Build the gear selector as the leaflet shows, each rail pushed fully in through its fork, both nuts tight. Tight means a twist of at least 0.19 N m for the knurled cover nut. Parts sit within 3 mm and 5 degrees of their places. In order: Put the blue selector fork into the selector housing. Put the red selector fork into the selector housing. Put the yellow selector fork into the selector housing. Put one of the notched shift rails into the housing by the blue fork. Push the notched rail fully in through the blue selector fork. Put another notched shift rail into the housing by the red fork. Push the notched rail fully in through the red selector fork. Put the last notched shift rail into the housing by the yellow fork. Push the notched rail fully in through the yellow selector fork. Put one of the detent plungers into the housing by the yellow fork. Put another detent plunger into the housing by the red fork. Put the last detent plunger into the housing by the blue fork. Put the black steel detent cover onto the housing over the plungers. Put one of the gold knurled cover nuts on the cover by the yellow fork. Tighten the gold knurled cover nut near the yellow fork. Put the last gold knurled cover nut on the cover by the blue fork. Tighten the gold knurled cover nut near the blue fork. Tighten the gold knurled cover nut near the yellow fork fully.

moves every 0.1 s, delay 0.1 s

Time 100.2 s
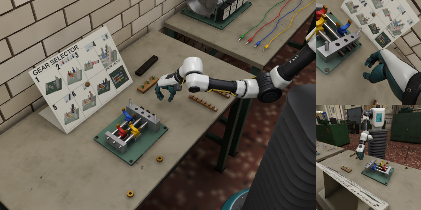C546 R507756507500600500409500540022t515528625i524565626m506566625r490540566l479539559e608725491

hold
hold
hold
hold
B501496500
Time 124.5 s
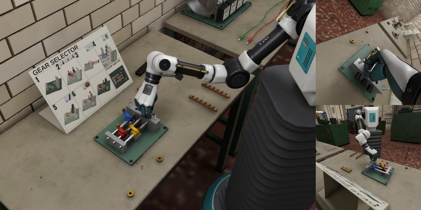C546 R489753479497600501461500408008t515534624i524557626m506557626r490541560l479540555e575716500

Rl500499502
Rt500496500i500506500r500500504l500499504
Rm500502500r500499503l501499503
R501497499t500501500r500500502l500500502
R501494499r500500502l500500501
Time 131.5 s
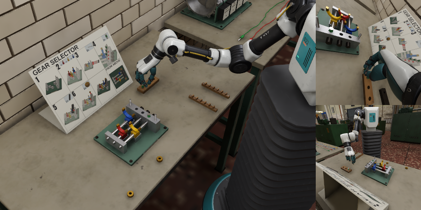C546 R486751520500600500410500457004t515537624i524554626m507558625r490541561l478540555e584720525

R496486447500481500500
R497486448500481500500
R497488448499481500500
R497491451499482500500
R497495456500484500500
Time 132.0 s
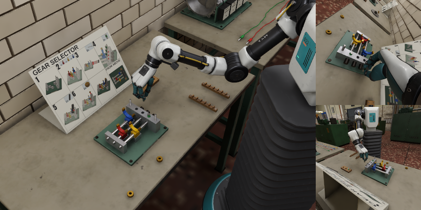C546 R483745494500600500429500429004t515537624i524554626m507558625r490541561l478540555e575716508

R499499468500489500500
R500502479500493500500
R501501491
hold
R501498499
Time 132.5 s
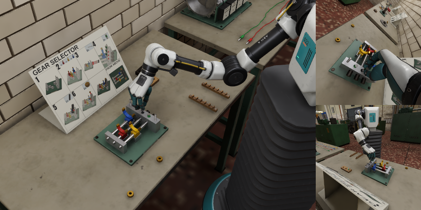C546 R483746485500600500438500422004t515537624i524554626m507558625r490541561l478540555e573714502

hold
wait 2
R501499499499500500500
R502500499498500500500
R502503499497500500500
R502505499
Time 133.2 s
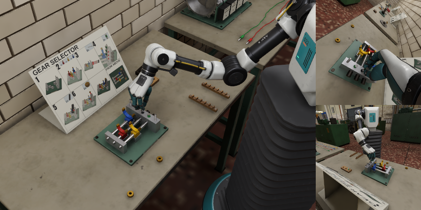C546 R483746484500600498438499422004t515537624i524554626m507558625r490541561l478540555e573714503

R502507499498500501500
R501508499
R501508499
R501507499
R501505499
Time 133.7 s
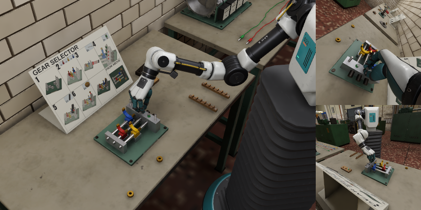C546 R483751484499600496438496422004t515537624i524554626m507558625r490541561l478540555e575715504

R501503499
hold
hold
hold
hold
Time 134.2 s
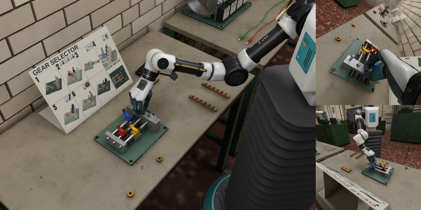C546 R483753484499600496438496422004t515537624i524554626m507558625r490541561l478540555e575715504

Rt501503500m500498500
Rt500501500i500499500m500499500
Rt500499500i500501500m500501500
Rt500497500i500504500m500504500
Rt500495500i500506500m500506500
Rt500492500i500512500m500509500r500500502l500500502
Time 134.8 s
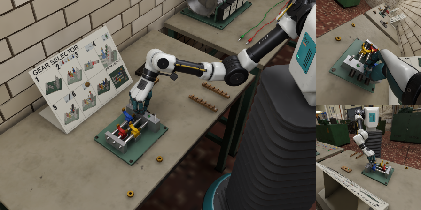C546 R483753484499600496438496422009t515535625i524557626m507560625r490541561l478540555e575715504

Rt500494500i500508500m500504500r500499503
Rr500499503
Rl500500502
Rr500500502
hold
R501495499l501499501
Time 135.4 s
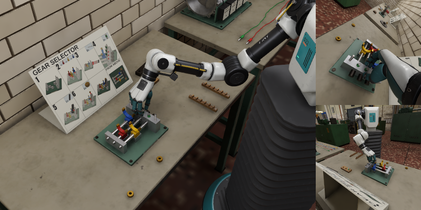C546 R483753484499600496438496422023t515528625i524566626m507565625r490540565l478540559e575716504

R501492500501500500500
R501486503502501500500
R501484508502504499500
R500486520502509499500
R500492532502514500500
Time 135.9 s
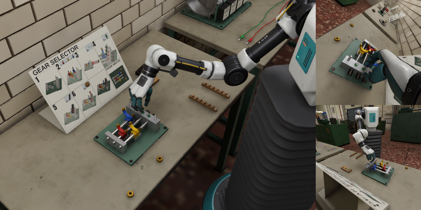C546 R483747488500600498433499425023t515528625i524566626m507565625r491540566l479539559e574715505

R500501543502518500500
R500507548501520500500
R500510551500521500500
R500512551500522500500
R500512550501522500500
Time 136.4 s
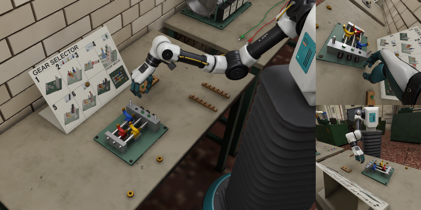C546 R482751513500600499412500453023t515528625i524566626m507565625r491540566l479539559e580719519

R500512550501522500500
R500511547501520500500
R500509543501518500500
R501506532500514500500
R501504521500509501500
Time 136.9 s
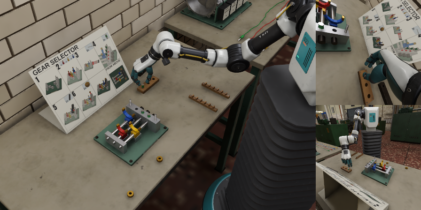C546 R481757535500600499401500484023t515528625i524566626m507565625r491540566l479539559e583718529

R501501509501504501500
R501499502
hold
R501498499500500500500
hold
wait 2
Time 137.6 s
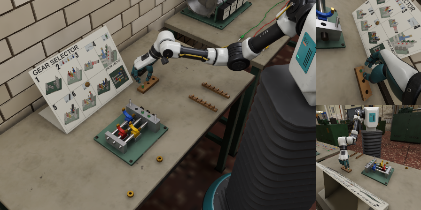C546 R481758538500600500401500488023t515528625i524566626m507565625r491540566l479539559e584718531

hold
hold
R501497498
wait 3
R502501499
R502504499
R502508499
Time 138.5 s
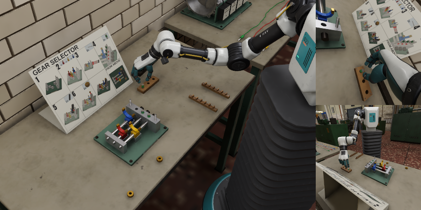C546 R481758538500600500401500488023t515528625i524566626m507565625r491540566l479539559e584719530

R501511500
R501512499
R501511499
R501507499
R501503499
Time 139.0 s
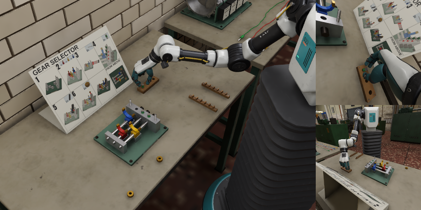C546 R481765538500600500401500488023t515528625i524566626m507565625r491540566l479539559e584719529

R501500499
hold
hold
hold
Rt500506500i500494500m500496501
hold
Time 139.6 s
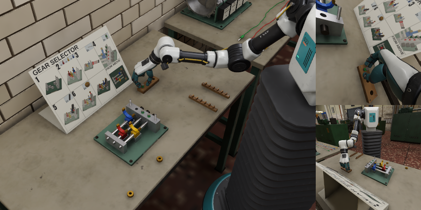C546 R481765538500600500401500488021t515529625i524565626m507565625r491540566l479539559e584719529

Rt500506500i500493500m500495500
Rt500505500i500493500m500494500
Rt500505500i500493500m500494500
Rt500505500i500493500m500494500
Rt500502499i499497499m500498499
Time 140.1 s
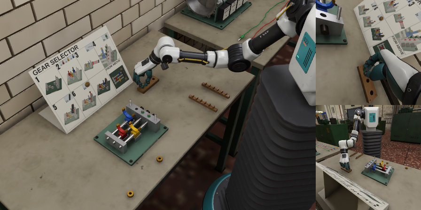C546 R481765538500600500401500488005t515536625i525554627m507557626r491540566l479539559e584719529

Rt501506498i499497498m499497498r500500499l500500499
R501496499i499498498r500500497l500500497
R501493499i500501499
R501487497500499500500t501506498i500501499r500500497
R501481493500497500500i500501499r499501498l500501498
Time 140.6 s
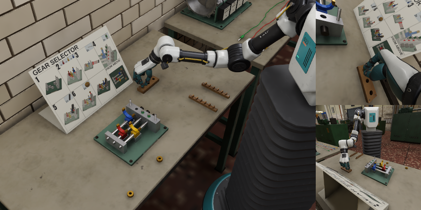C546 R481763538500600500401500488004t514535625i524552626m506556625r491540563l479539556e584719529

R499475483500493500500i500501499
R497473469500487500500
R496472457500481500500
R495474450500477500500
R494473446500475500500
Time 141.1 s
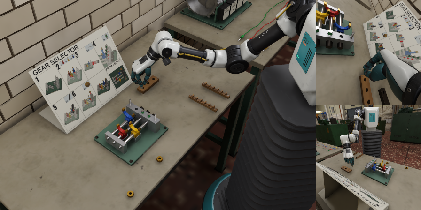C546 R480751522500600500407500463003t514535624i523552626m506556625r490541561l478540555e579717523

R495474445500475500500
R495476447500475500500
R496481448500476500500
R496490455499479500500
R498502466499484500500
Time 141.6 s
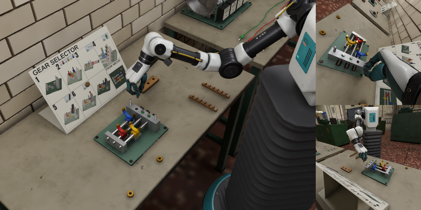C546 R477742496499600500430500428003t514536624i523552626m506556625r490541561l478540555e569711509

R499509477500489500500
R500509488500495500500
R500505495500498500500
R501502499
hold
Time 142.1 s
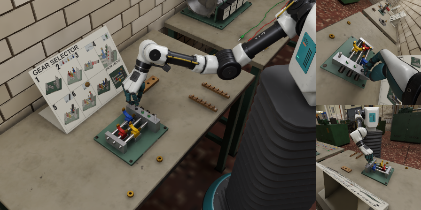C546 R476746489500600500438500421003t514536624i523552626m506556625r490541561l478540555e567709506

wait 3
R501499499
R501500498500500499500
R501503498500500498500
R501504498
R501506498
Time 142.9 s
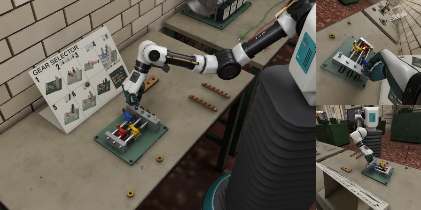C546 R476747489502600500438501421003t514536624i524552626m506556625r490541561l478540555e567708505

R501508499
R502509499
R501507499
R501505499
R501503499
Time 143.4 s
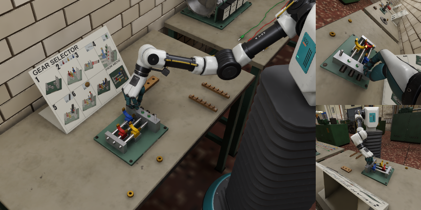C546 R476752489502600500438501421003t514536624i524552626m506556625r490541561l478540555e567709505

hold
hold
hold
R501499499500500499500t500503499m500499500
Rt500499500m500500501
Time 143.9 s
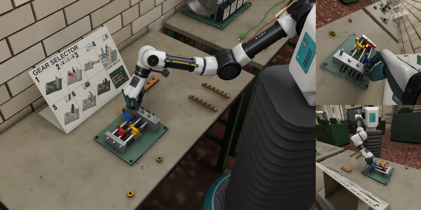C546 R476752489502600500438501421003t514536624i523552626m506556625r490541561l478540555e567709505

Rt500498500i500502501m500502500
Rt500496500i501508502m500504500
Rt501491499i501515500m500511499r500500501l500500501
Rt501492500i500518500m500508500r500500502l500500502
Rt501497500i500512498r500499503
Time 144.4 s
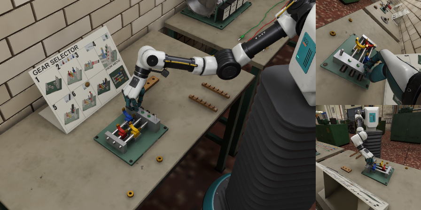C546 R476753489503600500438501421018t514528624i524559627m506564625r490541562l478540556e567708505

Ri500504499r500499503l500500502
Ri500498499r500500502
Rt500501500i500498500r500500502
R502497499l501500501
R502494499
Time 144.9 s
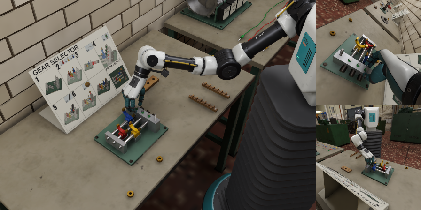C546 R476753489503600500438501421024t515527624i524566625m506566626r490540566l478540558e567708505

R501490499500500501500l501499501
R501485499
R501483500500500502500
R502485500
R502490499
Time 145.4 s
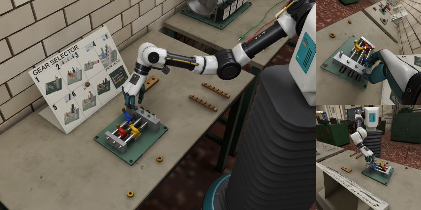C546 R476747489500600500438500421024t515528624i524566626m506566626r490540566l479539559e567709506

hold
hold
hold
hold
R502493505500503501500t500494500i500506500m500506500
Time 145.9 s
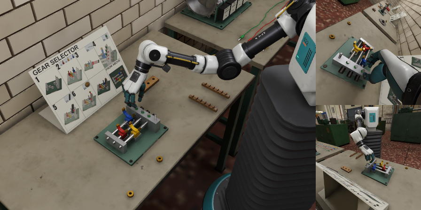C546 R476746489501600500438500421024t515528624i524566626m506566626r490540566l479539559e567709505

R503489512500506501500t500490500i500510500m500510500
R504487526501512500500
R505488537500517500500
R506496546500522500500
R506504551500524500500
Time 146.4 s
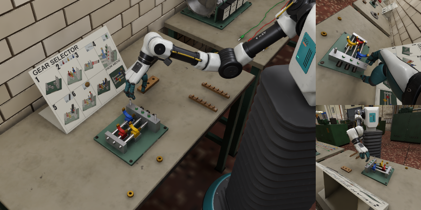C546 R478742504500600500421500438043t515518624i524576626m506576626r490540566l479539559e572713514

R506510552500525500500
R507512554500525500500
R507513553501525500500
R507512553501525500500
R506512553501526500500
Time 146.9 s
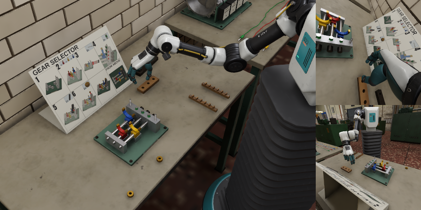C546 R480748531500600500402500478043t515518624i524576626m506576626r490540566l479539559e581717529

R506512554501525500500
R507513554501525500500
R507513554500525500500
R507512553500526501500
R506512553501525501500
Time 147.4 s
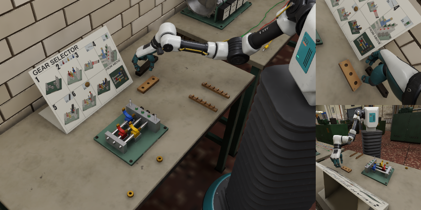C546 R483756560500600499403500523043t515518624i524576626m506576626r490540566l479539559e585716539

R506512550501524500500
R506510546501522500500
R505507535501517500500
R504504523501511500500
R502501510501506500500
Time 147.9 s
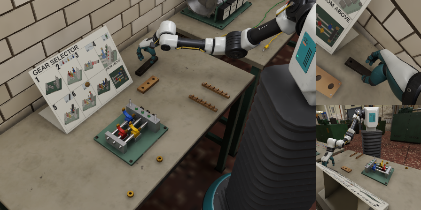C546 R485761581500600500415500553043t515518624i524576626m506576626r490540566l479539559e583712544

hold
hold
hold
hold
R501500499
R501504499
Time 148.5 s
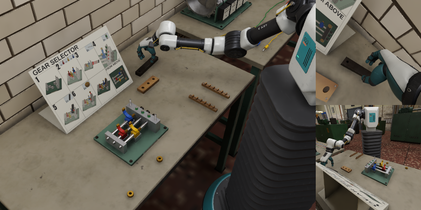C546 R485762581500600500417500555043t515518624i524576626m506576626r490540566l479539559e582712543

R501510499
R501514499
R501515499
R501513499
R501509499
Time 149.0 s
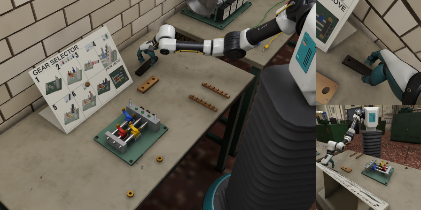C546 R485768581500600500417500555043t515518624i524576626m506576626r490540566l479539559e581712541

R501504499
R501500499
hold
hold
Rt500506500i500494500m500494500
hold
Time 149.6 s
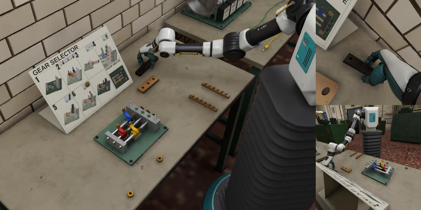C546 R485771581500600500417500555043t515518624i524576626m506576626r490540566l479539559e581712541

Rt500506500i500494500m500494500
Rt500504500i500494500m500494500
Rt500504500i500494500m500494500
Rt500501500i500494500m500494500
Rt501504499i500497499m500497499
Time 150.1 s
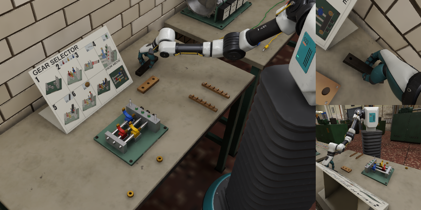C546 R484771581500600500417500555027t515524625i524567626m506567626r490540566l479539559e581712541

Rt501513497i499494498m500494497r500500498l500500498
Rt502521494i499491497m500492496r500500497
Rt502522494m500491496r500500497l501500497
R501496499t502522494i498489497m500489496r500500497
R501493499r500500497l501501498
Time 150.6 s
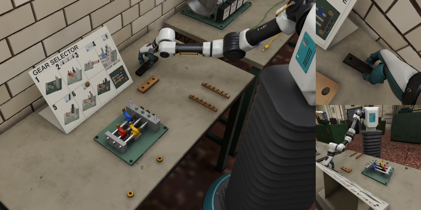C546 R485771581500600500417500555025t515526624i524566625m507566625r490540563l479539556e581712541

R501487495500498500500r500500497l500500498
R500479488500495501500r500500497l500500498
R500474475500489501500
R500473461500483500500r500501497l500501498
R499474450500479500500
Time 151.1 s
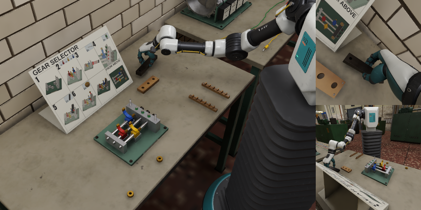C546 R485763572500600500410500543025t515526624i523566626m507566626r490540559l479540553e585715541

R499476445500477500500
R499478443500475500500r500501499l500501499
R499478442499474500500
R499479442499474500500
R499479441499474500500r500501499l500501499
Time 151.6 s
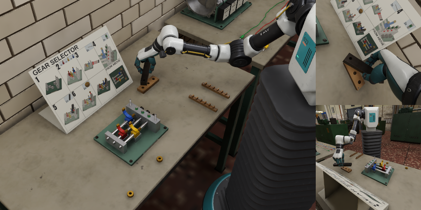C546 R484753544500600500400500502025t515526624i523566626m507566626r490541557l478541552e587719534

R498479441499475500500
R498478441500475500500
R499478441500475500500r499501499
R499478441499474500500
R499479442499475500500
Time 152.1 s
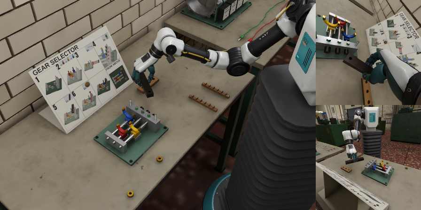C546 R483744515500600500409500458025t515526624i523566626m507566626r490542556l478542551e580719520

R499480443499475500500
R499483444500476500500
R499489447500477500500
R500495456500481500500
R501500470499487500500
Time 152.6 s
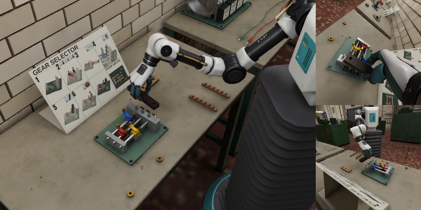C546 R483739488500600500433500426025t515526624i523566626m507566626r490542556l478542551e572714504

R501501484499493500500
R501500494
R501498498
hold
hold
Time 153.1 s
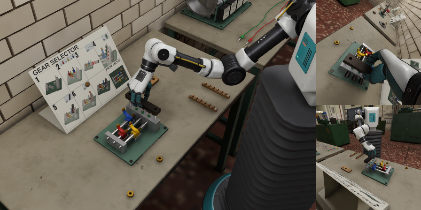C546 R482740484500600500438500422025t515526624i523566626m507566626r490542556l478542551e572713502

hold
R501498499501500500500
R501499499
R501501498501500500500
R501503498
R501507499
